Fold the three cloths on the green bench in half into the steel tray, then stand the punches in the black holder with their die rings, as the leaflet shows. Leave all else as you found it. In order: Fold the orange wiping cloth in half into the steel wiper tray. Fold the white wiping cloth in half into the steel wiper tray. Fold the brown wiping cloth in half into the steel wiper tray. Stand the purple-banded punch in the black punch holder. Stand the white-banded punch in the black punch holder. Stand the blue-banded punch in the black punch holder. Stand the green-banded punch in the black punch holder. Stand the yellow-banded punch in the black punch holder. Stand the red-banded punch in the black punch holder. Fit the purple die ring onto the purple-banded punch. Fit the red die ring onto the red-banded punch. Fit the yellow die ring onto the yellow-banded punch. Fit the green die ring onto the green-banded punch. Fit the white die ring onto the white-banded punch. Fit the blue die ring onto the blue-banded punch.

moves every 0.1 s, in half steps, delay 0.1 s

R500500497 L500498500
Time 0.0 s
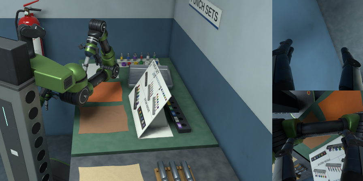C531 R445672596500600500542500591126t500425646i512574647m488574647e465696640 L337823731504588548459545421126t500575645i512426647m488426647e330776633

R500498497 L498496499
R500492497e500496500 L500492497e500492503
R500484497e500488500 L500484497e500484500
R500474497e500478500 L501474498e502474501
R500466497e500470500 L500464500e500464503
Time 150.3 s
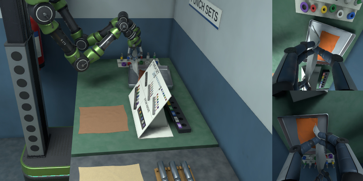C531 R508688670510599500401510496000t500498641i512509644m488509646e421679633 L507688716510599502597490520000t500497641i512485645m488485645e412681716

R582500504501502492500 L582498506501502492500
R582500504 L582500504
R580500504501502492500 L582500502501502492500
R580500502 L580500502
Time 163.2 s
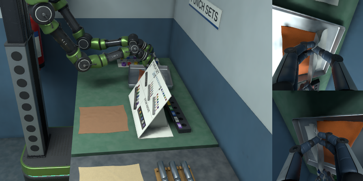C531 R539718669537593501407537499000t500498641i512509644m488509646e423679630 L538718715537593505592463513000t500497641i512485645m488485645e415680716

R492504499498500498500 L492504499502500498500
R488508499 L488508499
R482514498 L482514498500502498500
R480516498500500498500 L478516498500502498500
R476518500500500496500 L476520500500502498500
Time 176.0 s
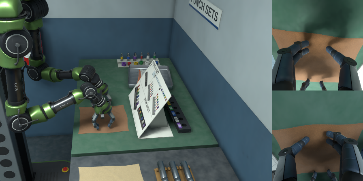C531 R464733546500600500401500484044t500469646i512531647m488530647e372691503 L456732592500600500599500516045t500531646i512469647m488469647e360692621

hold
R498502500 L498502500
R498506500 L498508500
R498512500 L498514500
R498516500 L498518500
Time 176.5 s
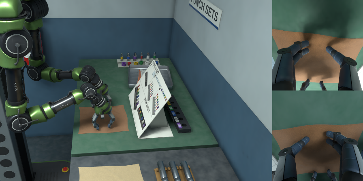C531 R464733546500600500401500484044t500469646i512531647m488530647e372691503 L456733592500600500599500516045t500531646i512469647m488469647e360692621

R498514500 L496516501
R498512500 L498512500
R498508500 L496510499
R498508500
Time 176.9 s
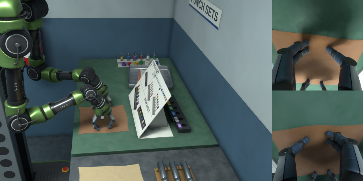C531 R464735546500600500401500484044t500469646i512531647m488530647e372691503 L456735592500600500599500516045t500531646i512469646m488469647e360692621

R498506500m500501500 L498506500
hold
R498504500
Rt500499500m500501500
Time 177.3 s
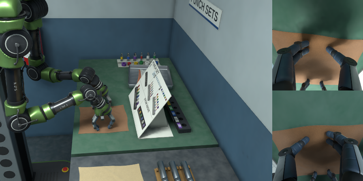C531 R464735546500600500401500484044t500469646i512531646m488530647e372691503 L456735592500600500599500516045t500532645i512470646m488470646e360692621

L498504502
Li500500501
hold
hold
Rm500502500
hold
R498506500
hold
R498504500 L498506500
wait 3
Rm500501501
L498504500
hold
R498506500
Lm500499501
R498504500i500500501
L498506502i500499500
hold
hold
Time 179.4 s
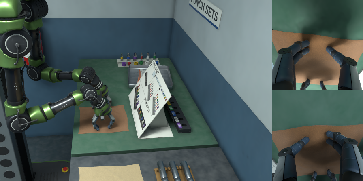C531 R464735546500600500401500484045t500468645i512530647m488530647e372691503 L456735592500600500599500516045t500532646i512470647m488470647e360692621

Rm500502500 Lm500499500
Ri500501500 L498504500500500502500
hold
L498506500
Lm500499500
hold
Lt500501500m500499500
hold
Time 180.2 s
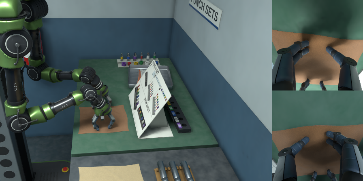C531 R464735546500600500401500484045t500468645i512530646m488530647e372691503 L456735592500600500599500516045t500532645i512469646m488469646e360692621

hold
R498506500500500502500
hold
R498504500
Ri500501501
hold
R498506500 Li500499501
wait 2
Rt500505500i500495500m500495500 Lt500496500i500505500m500504500
Lm500505500
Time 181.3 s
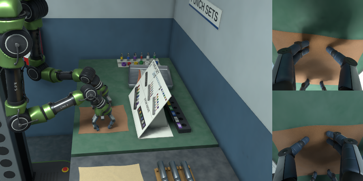C531 R464735546499600500401499484045t500468645i512530647m488531647e372691503 L456735592499600500599501516045t500532645i512470647m488469646e360692621

Ri500494500m500495500 Li500505500
Rt500499500i500498500m500495500 Lt500501500i500505500m500505500
Rt500499500i500499500m500495500 Lt500501500i500501500m500505500
Rm500495500 Lm500505500
